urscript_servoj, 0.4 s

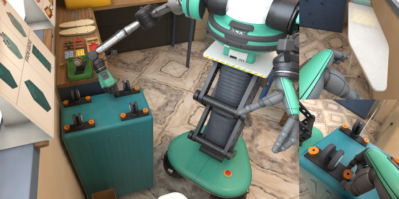R joints -1 59 -6 58 105 -81 -96, 287 -503 730, -22 12 -97, 46 89 0, 17, tips 15 25 124, 16 69 126, 6 44 68, -10 40 60, -22 40 54. L joints 70 65 -57 135 -136 97 -34, 483 211 1109, 59 -40 -70, -36 -91 21, 96, tips 15 12 123, 21 -106 124, 4 -106 125, -13 -107 122, -28 -104 102. Torso joints 300. Base. Camera 944 232 1568, -58 -45 -68, -60 80 -2
servoj([-0.0173, 1.0226, -0.1021, 1.0127, 1.8356, -1.4178, -1.6720]) # right
rq_move(210) # right
set_thumb([0.015, 0.025, 0.124]) # right
set_index([0.016, 0.069, 0.126]) # right
set_middle([0.006, 0.044, 0.068]) # right
set_ring([-0.010, 0.040, 0.060]) # right
set_little([-0.022, 0.040, 0.054]) # right
servoj([1.2217, 1.1424, -1.0021, 2.3598, -2.3798, 1.6845, -0.5990]) # left
rq_move(0) # left
set_thumb([0.015, 0.012, 0.123]) # left
set_index([0.021, -0.106, 0.124]) # left
set_middle([0.004, -0.106, 0.125]) # left
set_ring([-0.013, -0.107, 0.122]) # left
set_little([-0.028, -0.104, 0.102]) # left
set_torso([0.300])
set_base([0.000, 0.000, 0.0000])

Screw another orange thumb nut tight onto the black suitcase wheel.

servoj([0.3816, 0.9498, -0.4393, 0.8777, 1.4917, -1.7540, -2.1785]) # right
rq_move(226) # right
set_thumb([0.015, 0.029, 0.124]) # right
set_index([0.015, 0.065, 0.125]) # right
set_middle([0.006, 0.044, 0.074]) # right
set_ring([-0.010, 0.040, 0.066]) # right
set_little([-0.021, 0.039, 0.059]) # right
servoj([1.2216, 1.1436, -1.0014, 2.3617, -2.3789, 1.6842, -0.5985]) # left
set_base([0.000, 0.000, 0.0001])
